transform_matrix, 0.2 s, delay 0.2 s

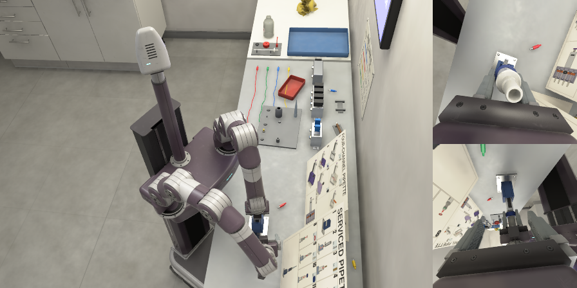R 418 -56 226, -48 58 -66, -77 -64 -1, 94. L 306 56 164, -21 27 -94, 78 63 0, 42. Base. Camera 866 -647 1707, -47 44 -76, 76 64 -10
right matrix: 0.429 -0.766 -0.478 0.418 -0.500 -0.643 0.580 -0.056 -0.752 -0.010 -0.659 0.226; gripper: 0.094
left matrix: -0.593 0.776 -0.213 0.306 0.728 0.630 0.269 0.056 0.343 0.004 -0.939 0.164; gripper: 0.042
base: 0.000 0.000 0.000

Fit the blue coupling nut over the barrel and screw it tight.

right matrix: 0.430 -0.766 -0.477 0.418 -0.502 -0.642 0.579 -0.056 -0.751 -0.009 -0.660 0.226
left matrix: 0.062 0.998 0.026 0.301 0.939 -0.067 0.337 0.054 0.338 0.004 -0.941 0.164; gripper: 0.032
